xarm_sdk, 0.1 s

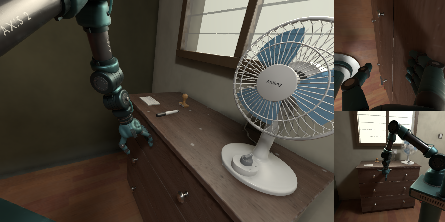R 569 -38 76, 26 -26 -93, 66 -65 37, 86, tips 0 -52 145, 35 52 146, 12 52 146, -12 52 147, -35 52 146. Camera 25 -274 513, 90 20 -39, 26 -96 12
arm.set_servo_cartesian([569.4, -38.2, 75.5, 158.3, 0.3, 45.3])
arm.set_gripper_position(580)
arm.move_thumb(0.0, -52.1, 144.5)
arm.move_index(34.5, 52.4, 146.4)
arm.move_middle(11.5, 52.1, 146.3)
arm.move_ring(-11.5, 52.1, 146.6)
arm.move_little(-34.5, 51.8, 146.4)

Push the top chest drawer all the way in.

arm.set_servo_cartesian([579.8, -46.8, 79.9, 158.3, 0.0, 45.1])
arm.set_gripper_position(639)
arm.move_thumb(0.0, -52.8, 144.5)
arm.move_index(34.5, 60.0, 145.1)
arm.move_middle(11.5, 59.9, 145.0)
arm.move_ring(-11.5, 59.9, 145.3)
arm.move_little(-34.5, 60.6, 145.3)
